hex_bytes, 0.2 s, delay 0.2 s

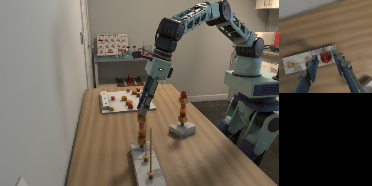R 8 307 786, -34 94 -4, -14 0 99, 41. Base. Camera 504, 0 31 95, 100 1 0

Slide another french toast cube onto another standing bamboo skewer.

85291D6CC7EF7FF81AADB800800800
